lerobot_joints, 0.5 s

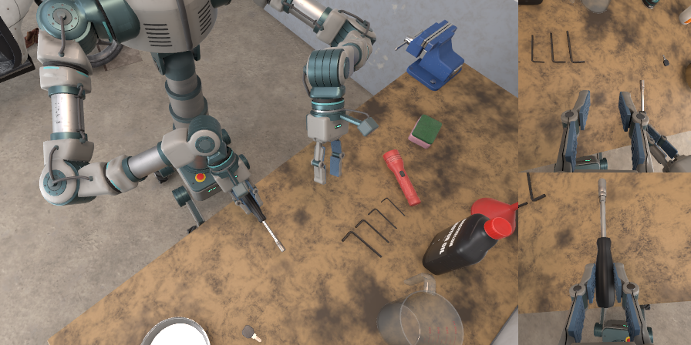R joints 60 31 -62 116 -138 88 74, 525 -63 75, 54 19 -82, 0 -97 -23, 23. L joints 73 31 -55 105 -127 89 66, 594 88 193, 58 -23 -78, 0 -96 28, 38. Torso joints 379. Base. Camera 761 -231 789, -37 29 -88, 55 83 4
{"right_j1.pos": 60.2, "right_j2.pos": 31.3, "right_j3.pos": -62.0, "right_j4.pos": 116.0, "right_j5.pos": -138.5, "right_j6.pos": 88.3, "right_j7.pos": 73.7, "right_grip.pos": 23, "left_j1.pos": 72.8, "left_j2.pos": 30.6, "left_j3.pos": -54.8, "left_j4.pos": 104.8, "left_j5.pos": -126.9, "left_j6.pos": 88.7, "left_j7.pos": 65.6, "left_grip.pos": 40, "t1.pos": 378.9, "forward.pos": 0.0, "left.pos": 0.0, "turn_left.pos": 0.0}

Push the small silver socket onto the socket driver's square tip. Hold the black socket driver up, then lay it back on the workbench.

{"right_j1.pos": 61.9, "right_j2.pos": 28.5, "right_j3.pos": -69.8, "right_j4.pos": 111.2, "right_j5.pos": -144.2, "right_j6.pos": 94.1, "right_j7.pos": 70.1, "right_grip.pos": 0, "left_j1.pos": 74.1, "left_j2.pos": 30.7, "left_j3.pos": -55.6, "left_j4.pos": 105.1, "left_j5.pos": -127.0, "left_j6.pos": 91.1, "left_j7.pos": 65.3, "left_grip.pos": 40, "t1.pos": 378.8, "forward.pos": 0.0, "left.pos": -0.2, "turn_left.pos": 0.0}
